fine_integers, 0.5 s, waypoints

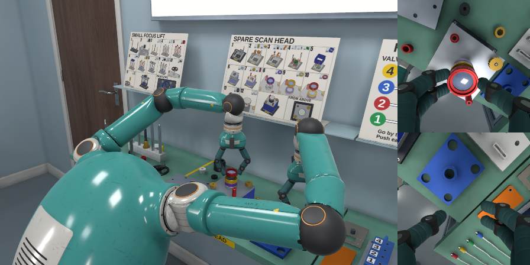R 369 -418 154, 1 0 -100, 71 -71 1, 48, tips 0 -33 145, 12 32 147, -12 32 146. L 391 -165 178, 2 -1 -100, 51 -86 2, 36, tips 0 27 145, 12 -26 147, -12 -26 146. Base. Camera -390 -673 651, 72 61 -34, 65 -76 0
36896,-41828,15398,28969,12028,56,4763,0,-3301,14515,1151,3168,14654,-1152,3176,14645,39119,-16538,17826,30168,8190,337,3599,0,2690,14508,1152,-2644,14652,-1152,-2593,14637,0,0,0

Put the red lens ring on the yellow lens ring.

36909,-41836,15399,28966,12024,58,4782,0,-3324,14518,1152,3169,14655,-1151,3147,14646,39142,-16508,17109,30018,8167,-212,2121,0,1395,14113,1151,-1655,14348,-1151,-1611,14332,-5,4,-1
